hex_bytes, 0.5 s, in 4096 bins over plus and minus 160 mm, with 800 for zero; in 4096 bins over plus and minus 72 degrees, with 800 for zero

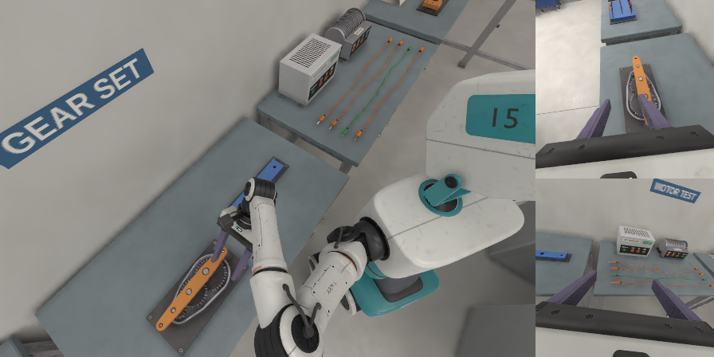R 585 559 592, -54 54 65, 73 -8 67, 128. L -124 709 122, -40 76 -52, -80 0 61, 65. Base. Camera 922, -1 87 50, 100 1 0

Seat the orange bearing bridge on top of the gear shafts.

done
